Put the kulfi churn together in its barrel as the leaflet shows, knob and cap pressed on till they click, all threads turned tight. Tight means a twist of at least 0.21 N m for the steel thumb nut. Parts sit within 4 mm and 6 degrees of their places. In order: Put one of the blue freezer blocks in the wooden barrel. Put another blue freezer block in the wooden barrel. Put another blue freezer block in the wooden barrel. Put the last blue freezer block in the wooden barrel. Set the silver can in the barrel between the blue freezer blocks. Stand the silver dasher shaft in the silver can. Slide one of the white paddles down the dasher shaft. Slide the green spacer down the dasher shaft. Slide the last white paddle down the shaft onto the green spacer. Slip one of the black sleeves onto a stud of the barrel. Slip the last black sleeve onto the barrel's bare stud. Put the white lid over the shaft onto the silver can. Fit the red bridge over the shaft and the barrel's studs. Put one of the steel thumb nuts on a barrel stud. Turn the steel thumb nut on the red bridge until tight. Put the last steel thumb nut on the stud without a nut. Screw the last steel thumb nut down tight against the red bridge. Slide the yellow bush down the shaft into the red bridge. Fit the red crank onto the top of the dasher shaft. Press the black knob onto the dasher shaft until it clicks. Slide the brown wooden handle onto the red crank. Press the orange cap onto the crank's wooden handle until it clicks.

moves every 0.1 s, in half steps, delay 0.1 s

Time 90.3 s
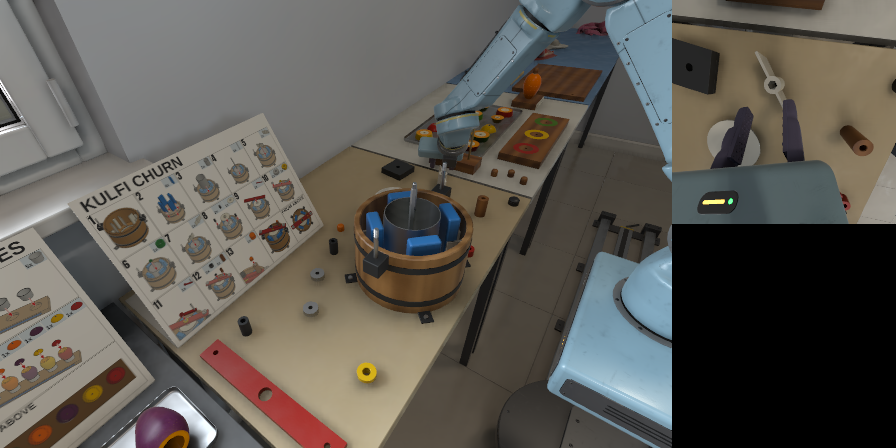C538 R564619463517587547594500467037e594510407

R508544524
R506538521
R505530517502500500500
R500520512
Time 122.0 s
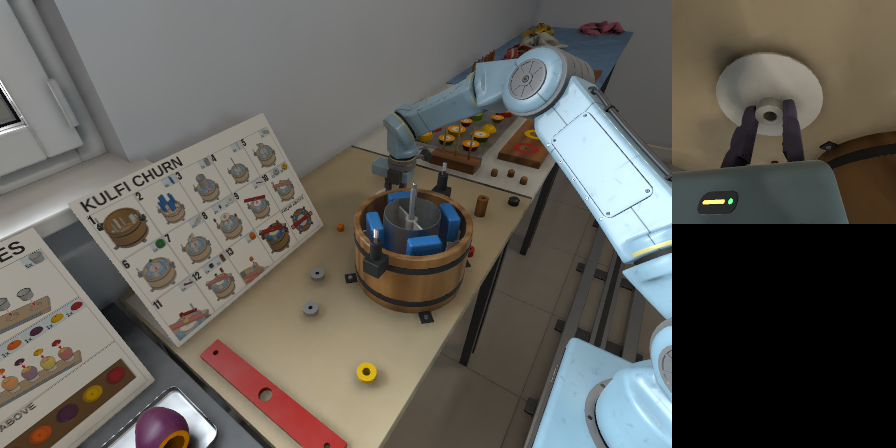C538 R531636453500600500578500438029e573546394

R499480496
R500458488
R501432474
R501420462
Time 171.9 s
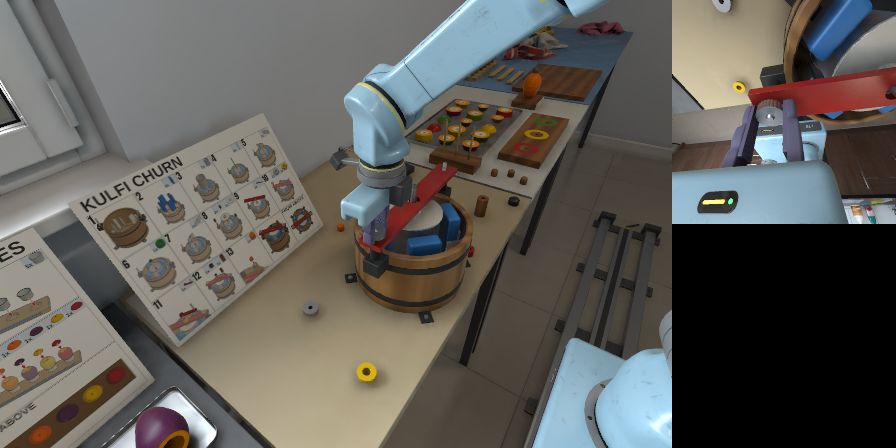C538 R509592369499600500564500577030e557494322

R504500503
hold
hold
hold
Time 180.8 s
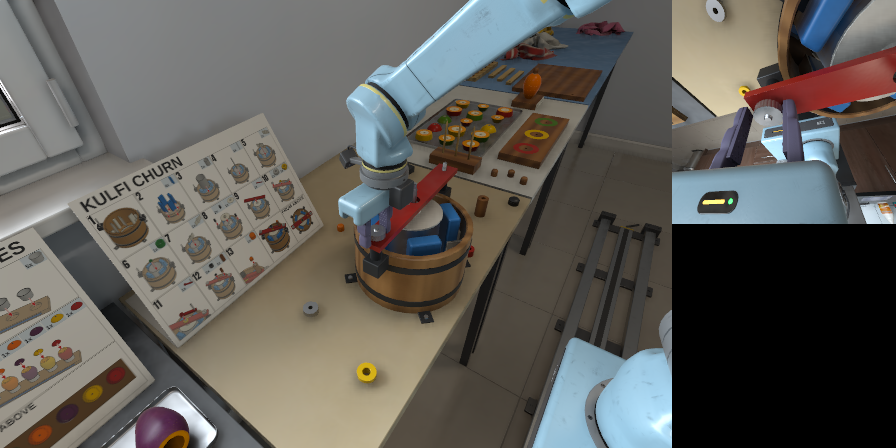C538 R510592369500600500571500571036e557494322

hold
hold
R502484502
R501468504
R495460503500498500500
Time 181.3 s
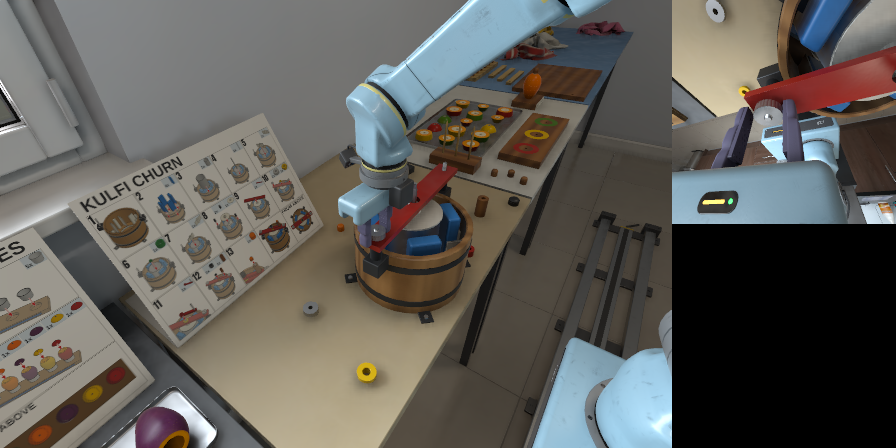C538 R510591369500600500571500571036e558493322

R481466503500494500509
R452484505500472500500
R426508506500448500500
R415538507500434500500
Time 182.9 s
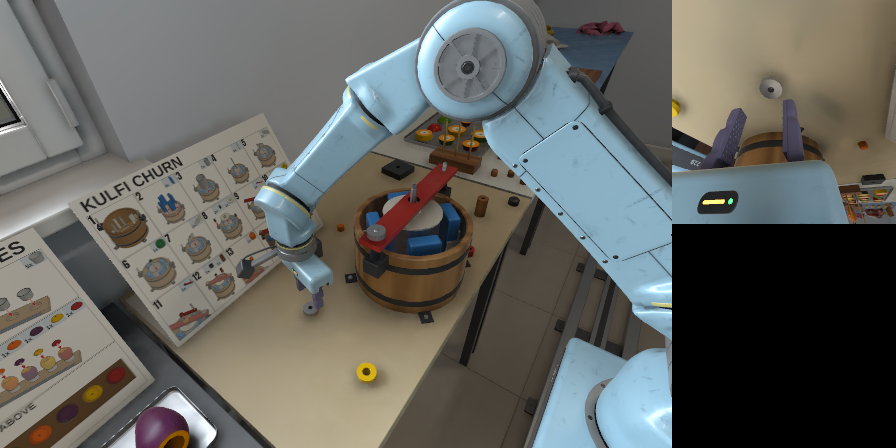C538 R473626370500600500441500581045e527520343

hold
hold
R500518500
R500538500
R500548500
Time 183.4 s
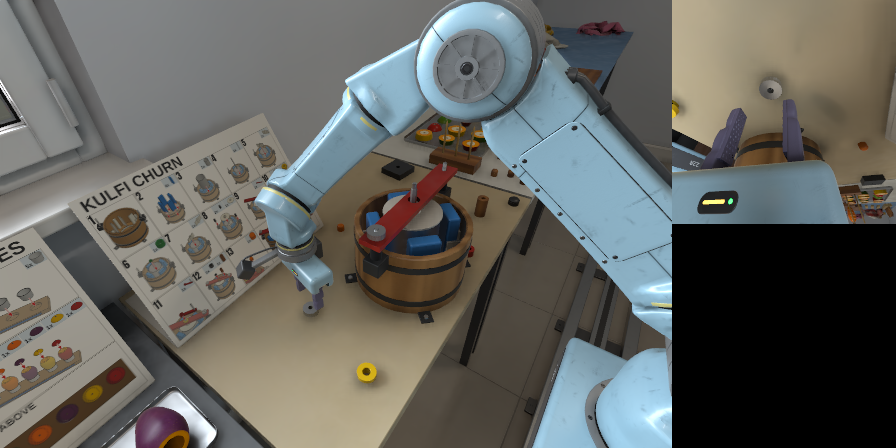C538 R473628370500600500441500580045e527521343

R500542498e487522514
R503530496
R503518496
R502510498
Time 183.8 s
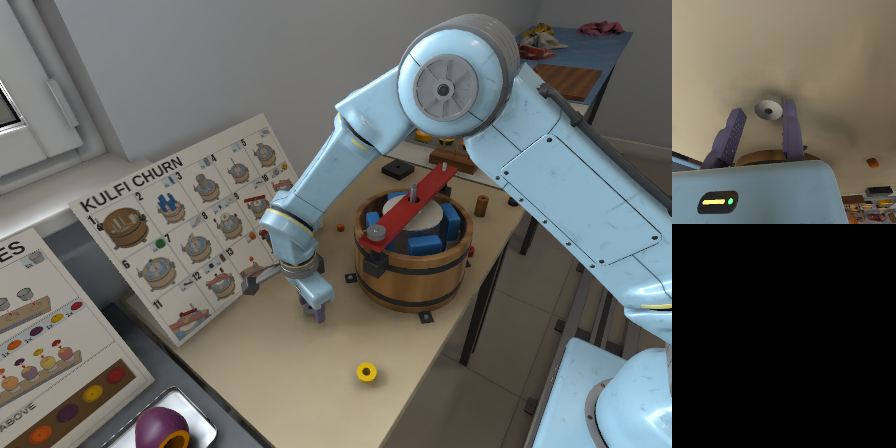C538 R474637370500600500441500580045e524526346

hold
hold
R500498500500500500460
R500500500500500500460
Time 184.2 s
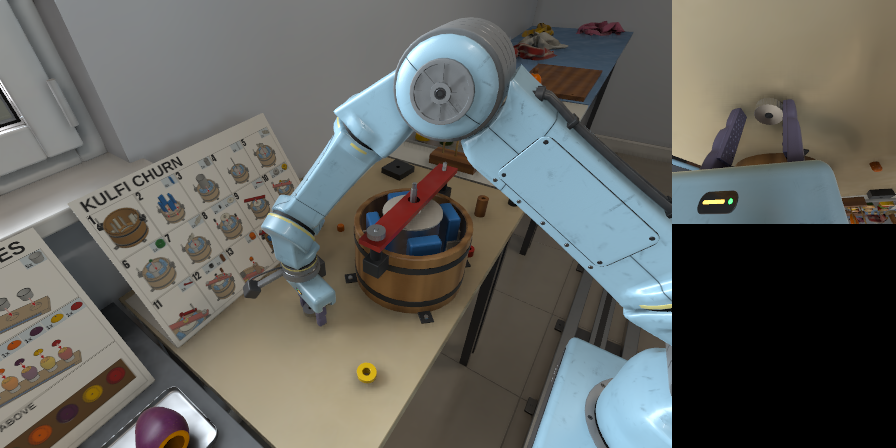C538 R474638370500600500441500580045e523526346

R500500500500500500460
R500500500500500500465
hold
hold
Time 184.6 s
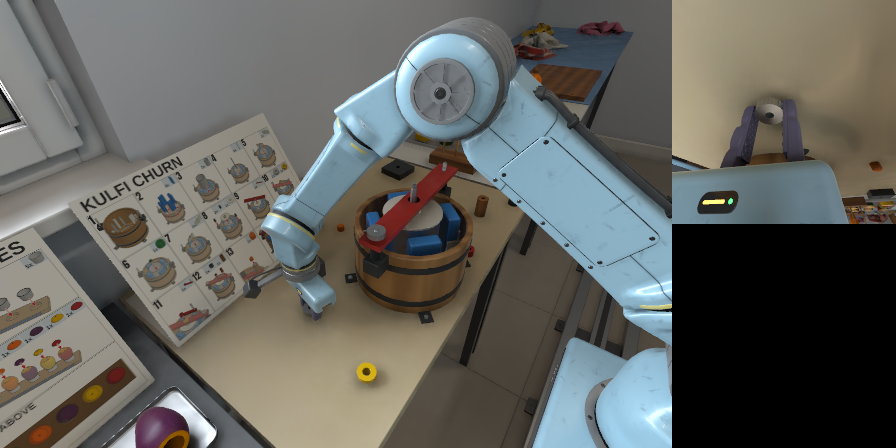C538 R474638370500600500441500580029e523526346

hold
hold
R500478502500494500500
R499454504500482500500
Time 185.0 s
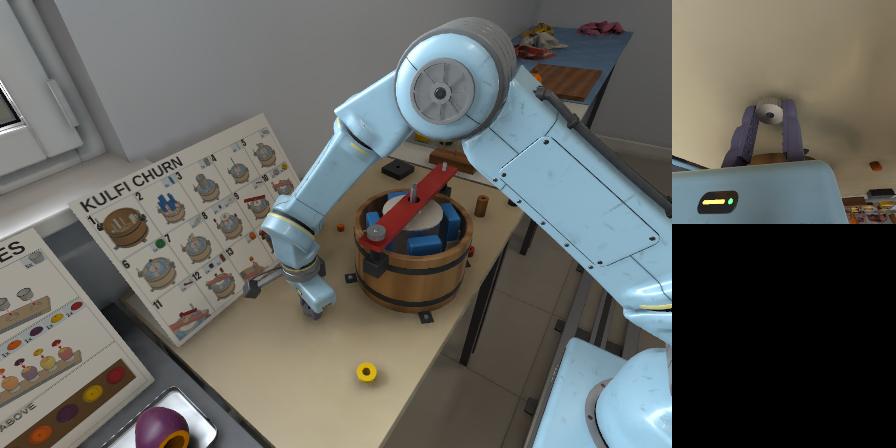C538 R474638370500600500441500580028e523526346

R500426508500460500500
R500408512500440500500
R499400514500430500500
R503402517500428500500
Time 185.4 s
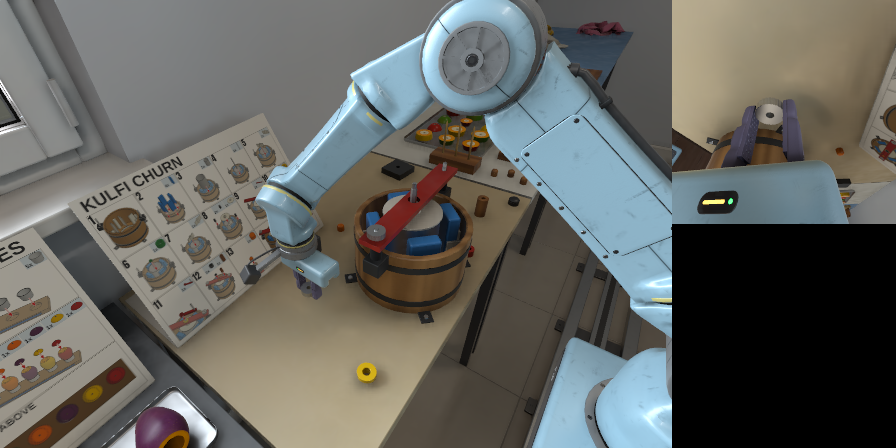C538 R474623372500600500420500560028e530519346

R518406524500426500500
R537412529500426500500e565464514
R555428535500426500500e570466515
R570444540500428500500e571468513
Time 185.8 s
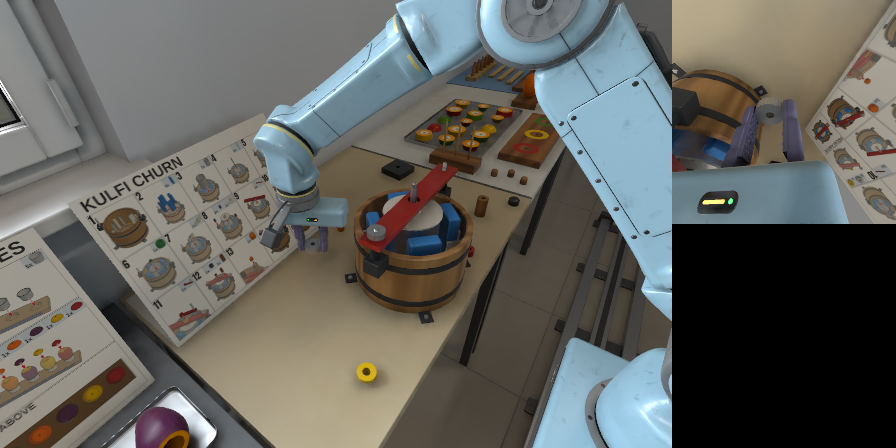C538 R478602376500600500400500509028e543511348

R580458541500428500500e573470512
R587466545500426500500e573474512
R589476545500426500500e571478511
R590482543500426500500
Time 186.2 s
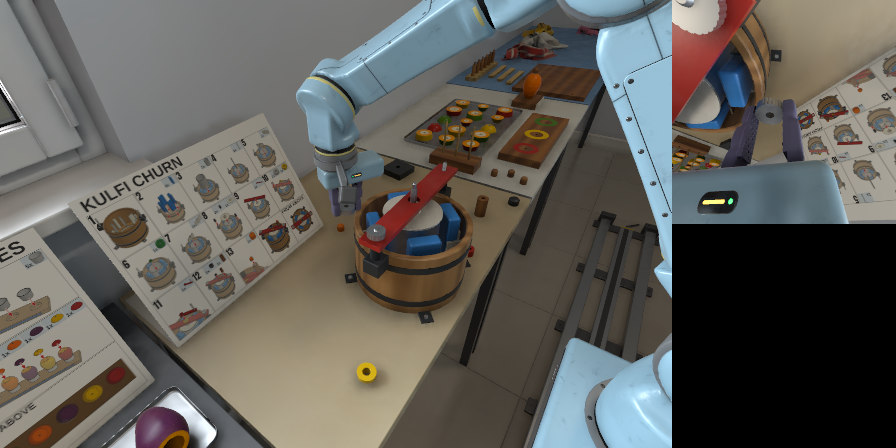C538 R495592386500600500411500455028e559504351

R592484544500426498500
R592484544502426498500
R592484544500428500500
R592480544500428500500
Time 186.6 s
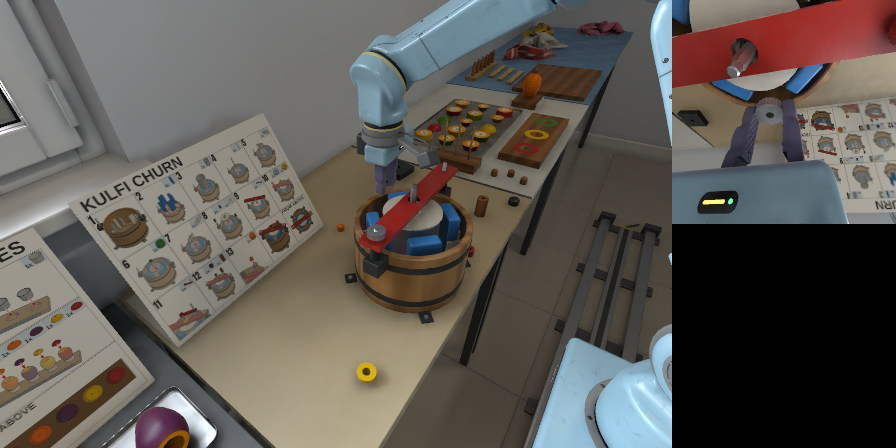C538 R515588395500600500448500415028e573500352

R589478545500426500500
R587476545500426500500
R584478542500432500500e558498503
R575480536500438500500
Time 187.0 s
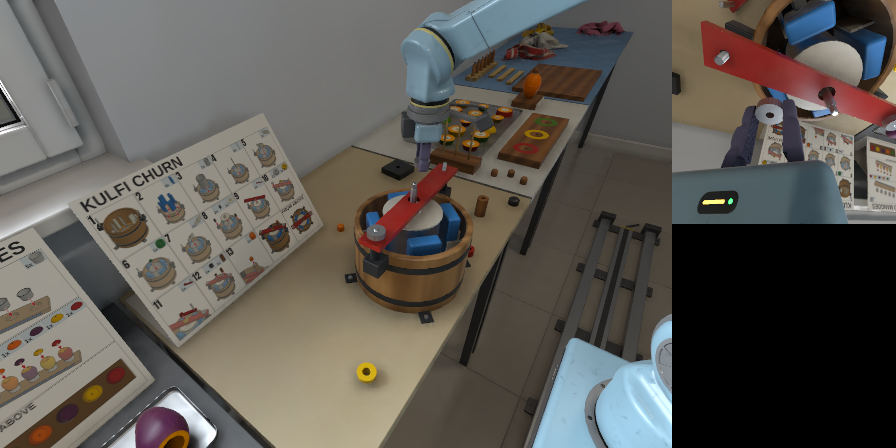C538 R535584405500600500501500400028e586498352

R556484529500456500500
R533488518500474500500
R517494509
R506498503500496500500
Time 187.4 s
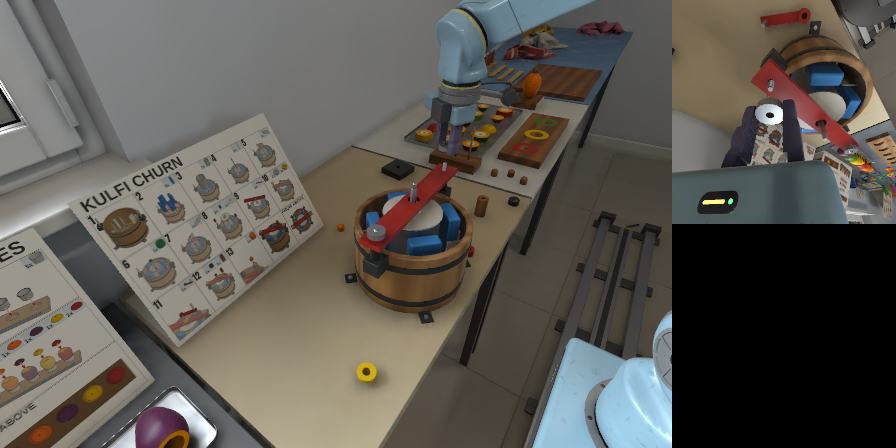C538 R547580411500600500534500406028e594498352

hold
hold
hold
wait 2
R500512500
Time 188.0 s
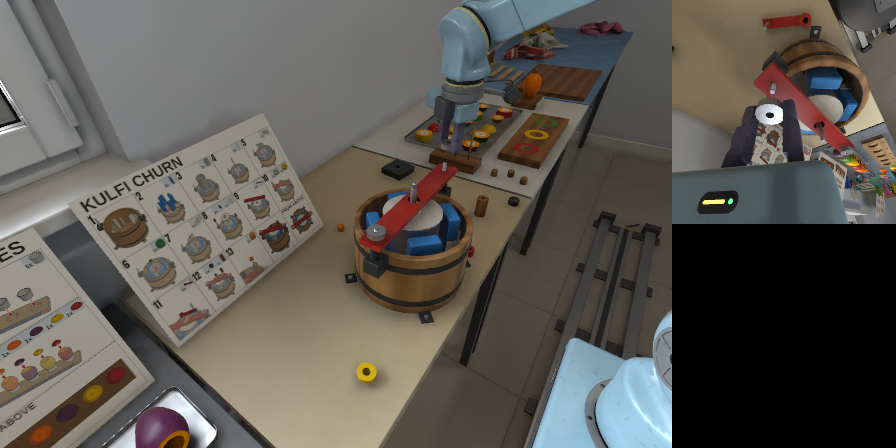C538 R548580412500600500536500407028e595498352

R498526500
R498530502
R498526500
R500520500
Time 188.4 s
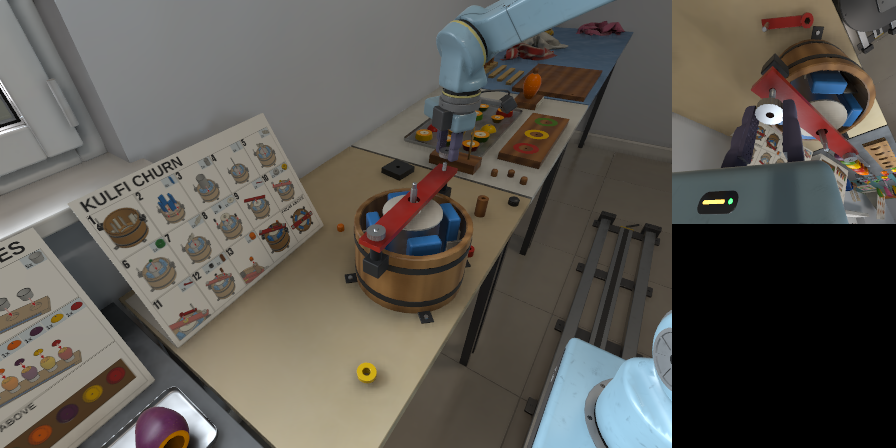C538 R547585412500600500536500407028e595499354

R500516500
R500516500
R500516500
R500514500
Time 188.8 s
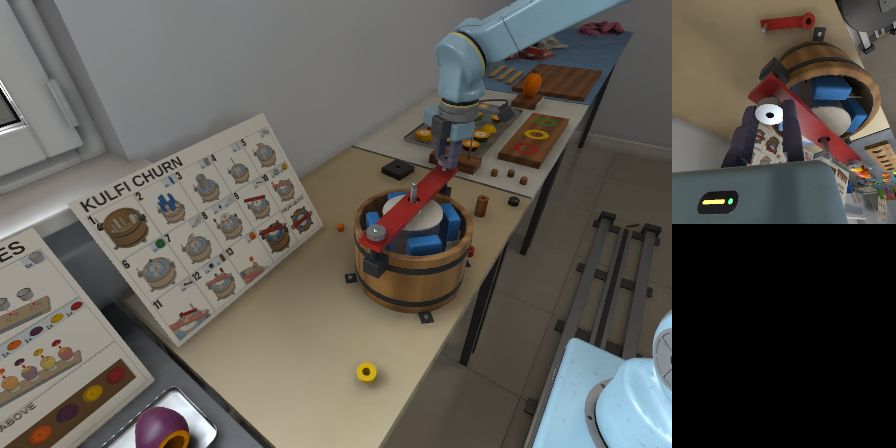C538 R547589412500600500536500407028e594500356

R500510500
R500506500
hold
hold
R498502498500524500500
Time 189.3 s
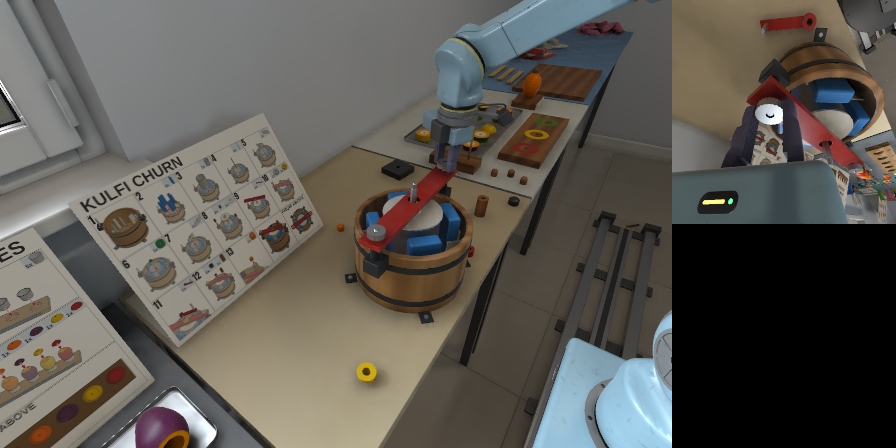C538 R547590412500600500536500407028e594501357

R494502497500550500500
R492502499500578500500
R490502500500598500500
R487502502500608500500e474498495
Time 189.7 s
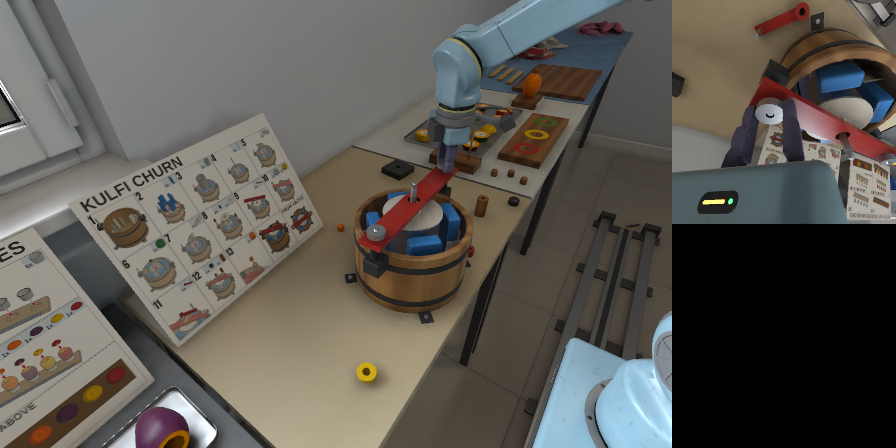C538 R546590412500600500502500400028e591500356

R489502506500610500500
R490502508500610500500
R492502509500610500500
R494502511500610500500
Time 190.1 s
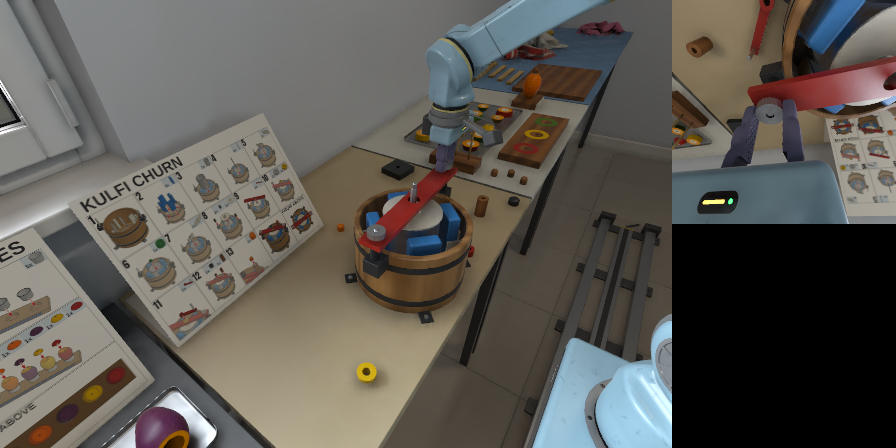C538 R543590413500600500429500430028e585500354

R498502512500610500500
R500502512500612500500
R502502513500612500500e480502500
R506502513500616500500e482502501
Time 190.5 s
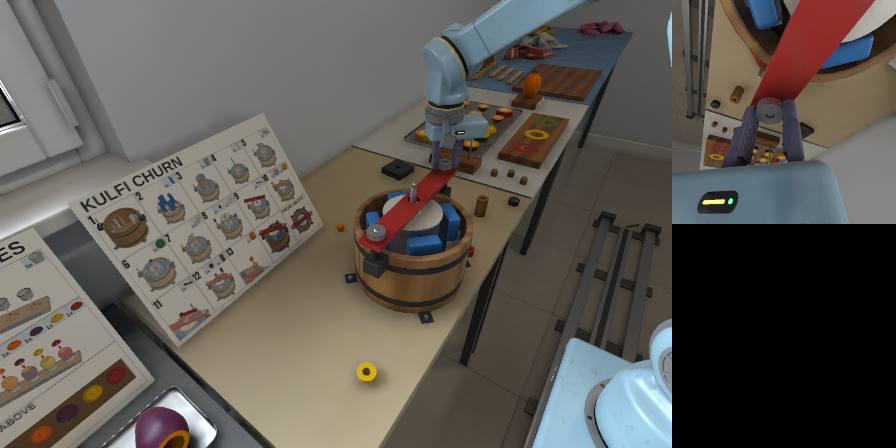C538 R543590415500600500400500504028e579500353

R508502512500616500500e480502498
R510502510500616500500
R513502507500614500500
R513502505500614500500
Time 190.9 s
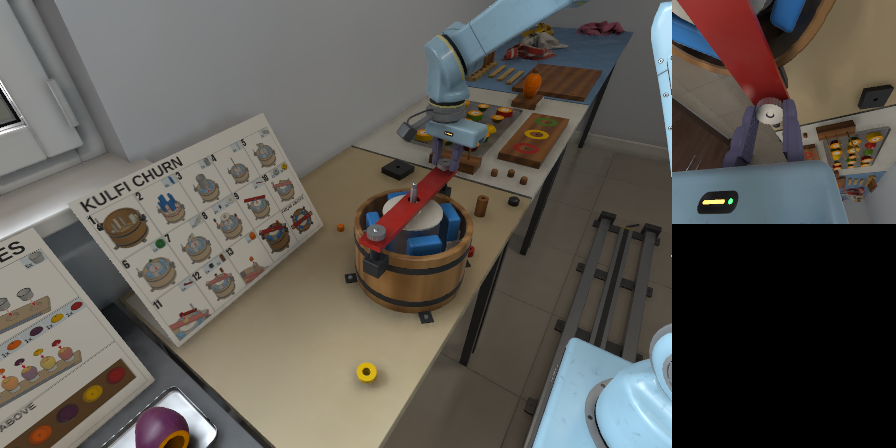C538 R544590418500600500439500579028e575500353

R514504501500616500500
R514504499500616500500
R513504494500614500500
R514504492500614500500e486498487
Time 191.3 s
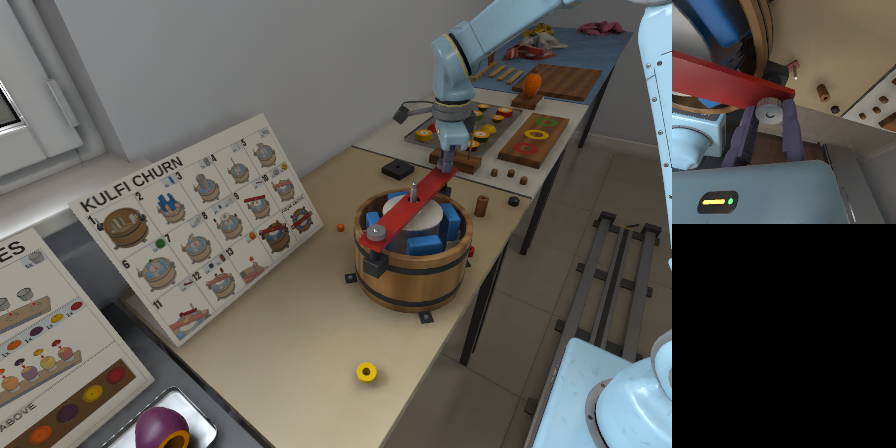C538 R547590419500600500520500598028e570500351

R512504490500612500500
R508504489500600500500
R506504491500576500510
R505504495500546500508
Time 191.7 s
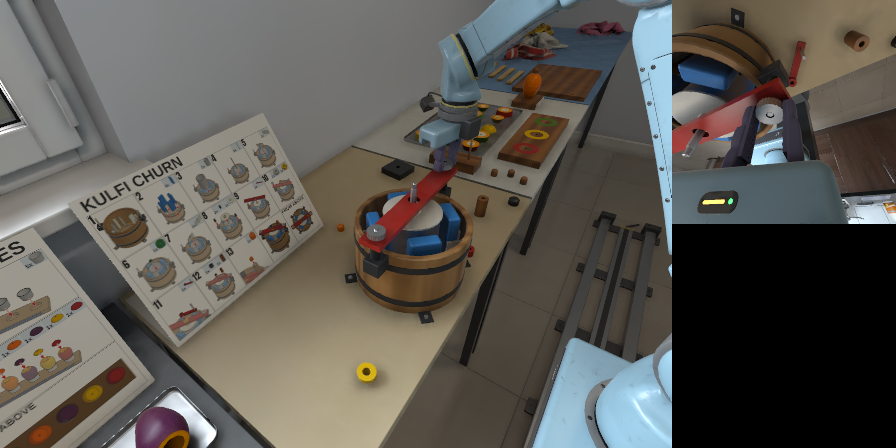C538 R549590417500600500585500552028e566499347

R504502499500518500500
R506500501
hold
hold
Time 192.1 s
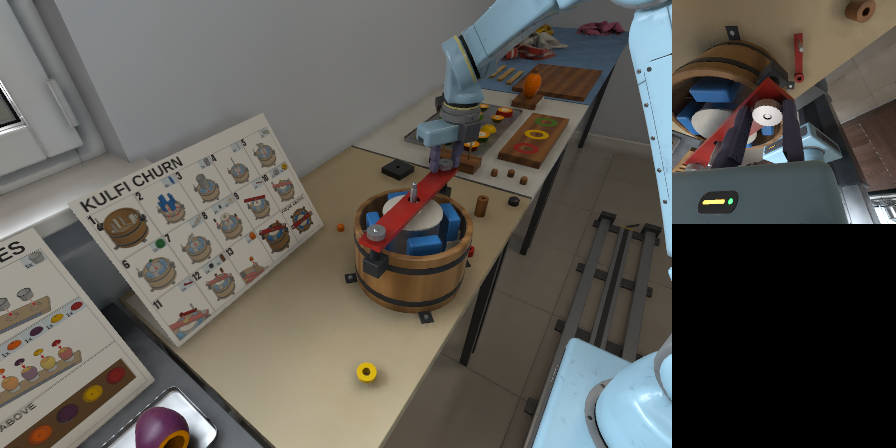C538 R550591416500600500594500533036e565499347

hold
hold
R497500504500476500500
R497500507500450500500
R494500511500422500500
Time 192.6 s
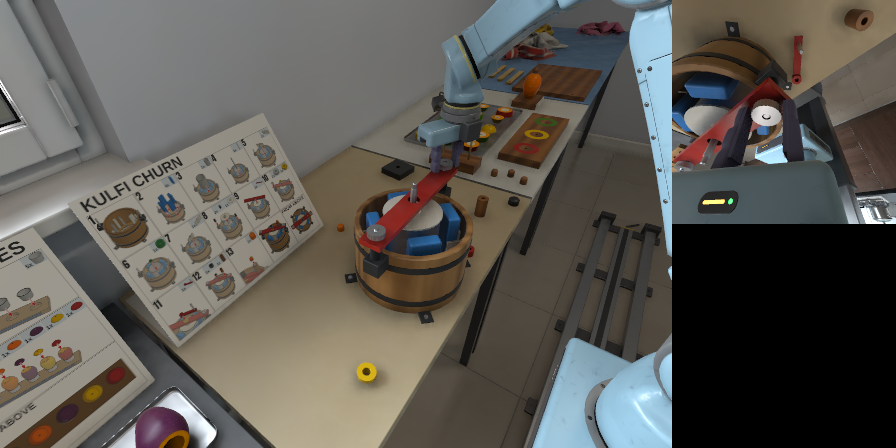C538 R550591417500600500589500545036e566499347

R490498512500398500500
R486500510500388500500e523504519
R484500507500388500500e523504519
R483500505500386500500e519504516
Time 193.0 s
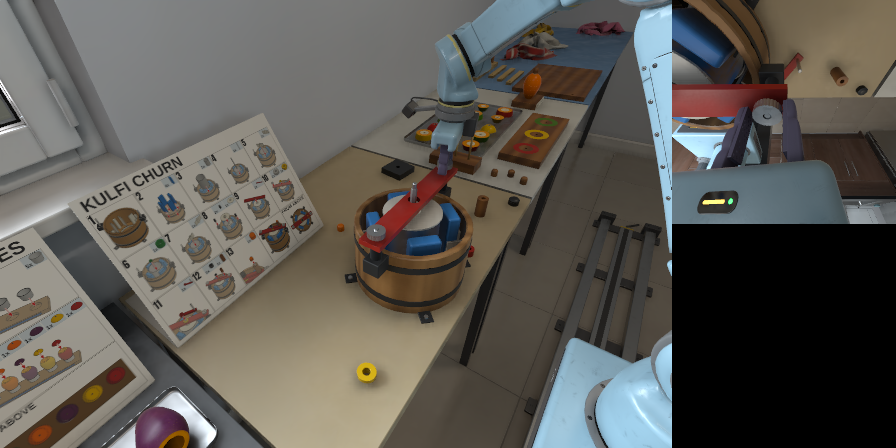C538 R548591419500600500534500594036e569500350

R482500501500388500500e518502514
R483500495500386500500
R485500493500386500500
R488500490500388500500
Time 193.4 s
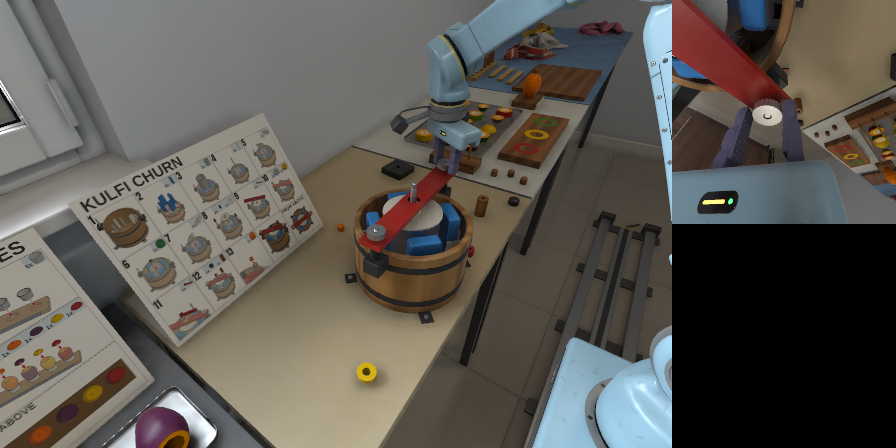C538 R544591419500600500451500587036e573501353

R490500488500388500500
R491500484500388500500
R493500484500388498500
R499500484500388498500e528498503
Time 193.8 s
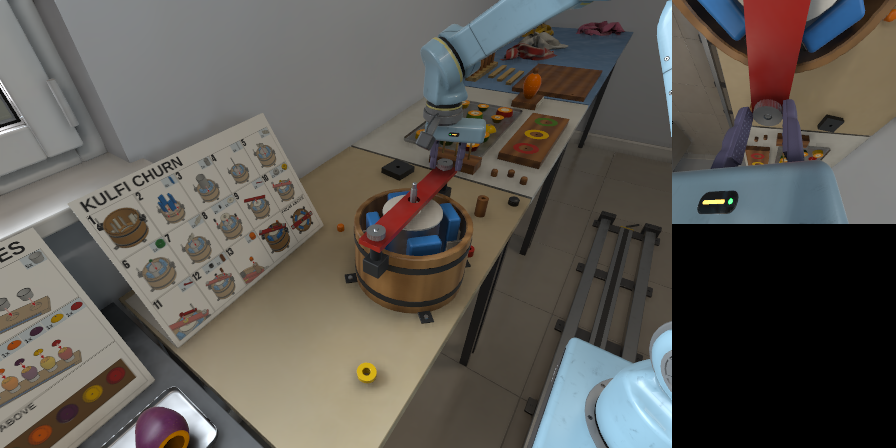C538 R542591416500600500402500521036e577500354

R503500482500388500500
R507500485500390500500
R507500487500392500500
R510500488498394500500
